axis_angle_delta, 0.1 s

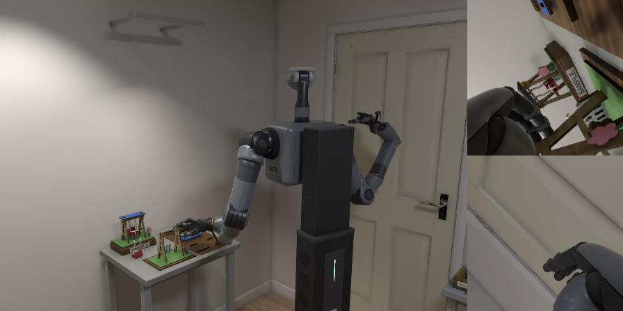R 243 -533 601, 94 35 3, 34 -92 20, 96, tips 17 -13 122, 29 106 123, 6 107 125, -18 107 121. L 387 423 106, -20 97 -10, -97 -21 -7, 26, tips 17 -26 123, 25 -67 125, 6 -70 124, -14 -43 57. Base. Camera -1169 1048 776, 85 -50 -18, -51 -86 0

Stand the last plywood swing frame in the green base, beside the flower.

right position: 0.0 0.0 0.0
left position: 0.0 -0.2 -0.4; rotation: 0.72 0.69 0.01 0.4; gripper: 1.1; thumb: 0.4 -2.9 -1.0; index: -0.2 2.0 -0.7; middle: 0.0 1.1 -0.3; ring: 0.0 0.0 0.0
